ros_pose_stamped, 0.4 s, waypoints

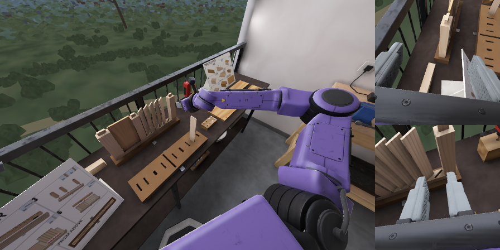R 616 -210 1082, 79 21 -58, 24 -97 -2, 28. L 489 396 1179, 52 -70 -49, -84 -53 -15, 94. Base. Camera 123 -31 1484, 62 -27 -73, -40 -92 0
right_pose: {position: {x: 0.6158, y: -0.2104, z: 1.0816}, orientation: {x: -0.883, y: -0.105, z: -0.454, w: 0.063}}
right_gripper: {position: 0.0278}
left_pose: {position: {x: 0.4894, y: 0.3959, z: 1.1787}, orientation: {x: 0.738, y: -0.449, z: 0.469, w: 0.187}}
left_gripper: {position: 0.0940}
base: {forward: 0.0000, left: 0.0000, turn_left: 0.000}

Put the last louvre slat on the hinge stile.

right_pose: {position: {x: 0.5554, y: -0.2468, z: 1.0652}, orientation: {x: -0.872, y: -0.171, z: -0.447, w: 0.104}}
left_pose: {position: {x: 0.4894, y: 0.3961, z: 1.1786}, orientation: {x: 0.738, y: -0.449, z: 0.468, w: 0.186}}
